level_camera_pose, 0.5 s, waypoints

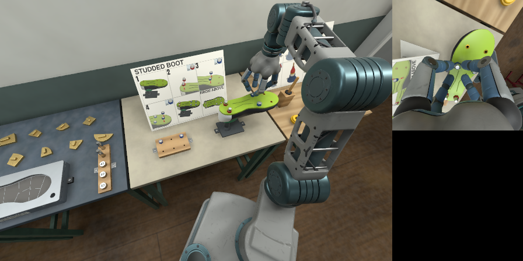R 249 477 514, 0 100 0, -9 0 -100, 29, tips 0 -23 157, 25 0 157, 0 25 157, -25 0 157. Base. Head 25 57. Camera 1493, 0 84 54, 100 0 0
R562619379500600500491500400029t500500500i500500500m500500500r500500500 B500500500 E500500

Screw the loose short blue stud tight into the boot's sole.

R562622379500600500491500400026t500501501i497500501m500497501r503500501
